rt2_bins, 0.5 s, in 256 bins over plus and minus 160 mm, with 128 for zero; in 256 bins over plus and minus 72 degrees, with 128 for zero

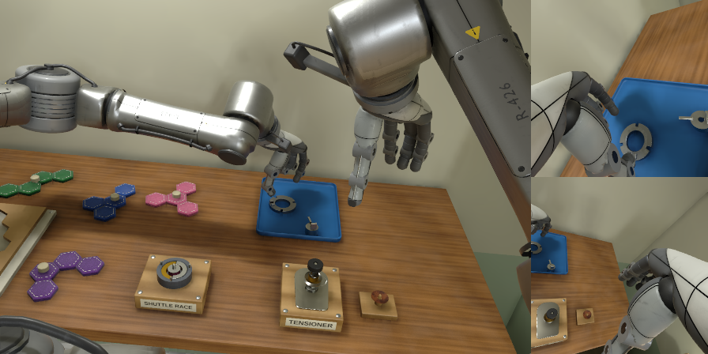R 592 -236 302, 0 0 -100, 100 0 0, 104, tips 9 -10 133, 25 112 135, 7 113 135, -11 113 131. L 792 37 57, -1 -1 -100, -100 4 1, 39, tips 13 -13 129, 16 -89 130, 7 -47 80, -11 -43 71. Camera 69 -454 639, 67 50 -54, 64 -77 7

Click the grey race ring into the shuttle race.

0 128 128 128 128 128 128 0 128 128 128 128 128 128 128 128 128 128 128 128 128 128 118 128 128 129 159 128 128 128 128 128 128 128 128 128 128 128 128
